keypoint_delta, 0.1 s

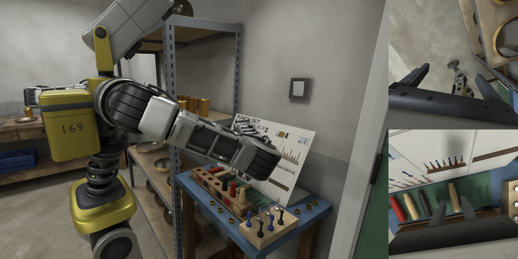R 204 410 726, 10 99 6, 51 0 -86, 35. L -454 338 1020, 0 100 0, 100 0 -8, 110. Base. Camera 482, 0 28 96, 100 2 0

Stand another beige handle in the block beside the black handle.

R506512504492500494492500494 L500500500 B500500500
